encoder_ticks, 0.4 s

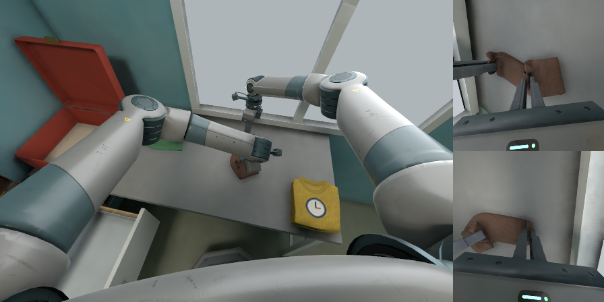R joints 76 21 -108 53 105 -69 -29, 695 -193 222, -18 11 -98, 83 -51 -21, 8. L joints 74 -8 -116 87 48 -76 23, 557 -151 233, 44 3 -90, -90 -4 -44, 10. Torso joints 788. Base. Head -8 55. Camera 129 -12 937, 56 -8 -82, -14 -99 0
2909,2282,819,2650,3238,1263,1714,8,2889,1955,734,3034,2591,1187,2312,10,788,0,0,2048,1957,2674

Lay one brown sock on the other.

2909,2282,819,2649,3238,1263,1714,6,2916,1967,758,3014,2620,1198,2265,36,788,0,0,2048,1955,2673
